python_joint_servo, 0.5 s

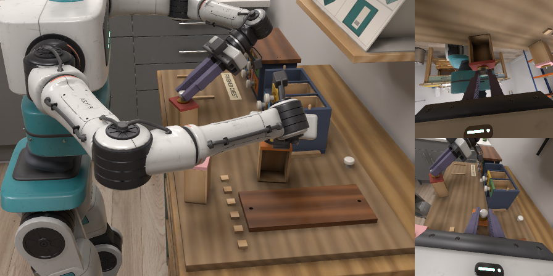R joints 87 67 -89 92 139 -59 111, 512 -202 144, 17 80 -57, 98 -20 0, 23. L joints 82 21 -82 79 -43 102 -93, 325 18 144, -76 -29 -57, 36 -93 -1, 24. Torso joints 389. Base. Camera 225 -1178 724, 11 85 -51, 99 -12 2
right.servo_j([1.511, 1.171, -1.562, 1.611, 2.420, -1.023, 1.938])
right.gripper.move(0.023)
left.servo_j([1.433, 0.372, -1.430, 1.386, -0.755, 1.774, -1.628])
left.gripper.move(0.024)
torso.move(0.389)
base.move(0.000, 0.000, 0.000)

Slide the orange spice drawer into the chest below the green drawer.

right.servo_j([1.559, 1.191, -1.560, 1.710, 2.327, -0.995, 1.975])
right.gripper.move(0.000)
left.servo_j([1.442, 0.395, -1.420, 1.402, -0.744, 1.788, -1.622])
left.gripper.move(0.000)
